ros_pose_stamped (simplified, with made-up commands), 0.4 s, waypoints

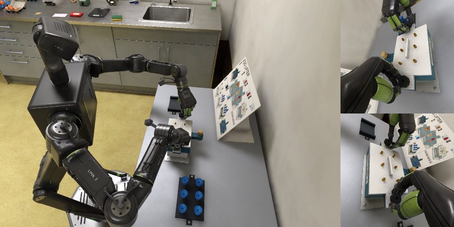R 462 -140 120, -1 1 -100, 74 67 0, 19, tips 16 29 124, 23 62 125, 6 63 125, -10 43 56, -22 42 51. L 534 59 118, 2 0 -100, -24 97 -1, 4, tips 13 -42 121, 21 -68 126, 6 -55 122, -10 -43 56, -22 -42 51. Base. Camera 329 -750 938, 11 70 -70, 99 -15 1
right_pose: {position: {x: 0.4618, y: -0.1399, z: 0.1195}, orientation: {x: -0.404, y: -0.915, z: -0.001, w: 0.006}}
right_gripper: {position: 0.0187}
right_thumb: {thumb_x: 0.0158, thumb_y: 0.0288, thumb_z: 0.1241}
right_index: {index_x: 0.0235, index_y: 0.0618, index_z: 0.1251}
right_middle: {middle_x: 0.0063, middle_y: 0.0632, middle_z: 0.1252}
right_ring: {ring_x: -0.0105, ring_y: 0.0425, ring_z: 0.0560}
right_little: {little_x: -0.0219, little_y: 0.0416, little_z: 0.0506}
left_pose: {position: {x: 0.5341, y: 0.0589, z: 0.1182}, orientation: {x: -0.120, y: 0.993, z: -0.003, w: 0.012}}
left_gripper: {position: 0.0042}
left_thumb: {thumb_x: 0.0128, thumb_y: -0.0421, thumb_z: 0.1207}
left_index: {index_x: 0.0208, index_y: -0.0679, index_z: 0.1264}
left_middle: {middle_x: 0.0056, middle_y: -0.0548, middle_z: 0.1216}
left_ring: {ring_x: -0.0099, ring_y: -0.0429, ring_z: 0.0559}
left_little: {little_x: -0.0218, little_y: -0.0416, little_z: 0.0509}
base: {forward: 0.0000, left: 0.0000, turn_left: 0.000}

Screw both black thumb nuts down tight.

right_pose: {position: {x: 0.4596, y: -0.1416, z: 0.1195}, orientation: {x: -0.373, y: -0.928, z: -0.001, w: 0.005}}
right_gripper: {position: 0.0043}
right_thumb: {thumb_x: 0.0170, thumb_y: 0.0480, thumb_z: 0.1178}
right_index: {index_x: 0.0222, index_y: 0.0528, index_z: 0.1221}
right_middle: {middle_x: 0.0059, middle_y: 0.0537, middle_z: 0.1212}
right_ring: {ring_x: -0.0096, ring_y: 0.0416, ring_z: 0.0571}
right_little: {little_x: -0.0212, little_y: 0.0407, little_z: 0.0513}
left_pose: {position: {x: 0.5302, y: 0.0595, z: 0.1202}, orientation: {x: -0.151, y: 0.989, z: -0.001, w: 0.013}}
left_gripper: {position: 0.0000}
left_thumb: {thumb_x: 0.0170, thumb_y: -0.0519, thumb_z: 0.1171}
left_index: {index_x: 0.0222, index_y: -0.0496, index_z: 0.1215}
left_middle: {middle_x: 0.0056, middle_y: -0.0528, middle_z: 0.1216}
left_ring: {ring_x: -0.0104, ring_y: -0.0414, ring_z: 0.0566}
left_little: {little_x: -0.0218, little_y: -0.0414, little_z: 0.0517}
base: {forward: -0.0002, left: -0.0002, turn_left: 0.000}
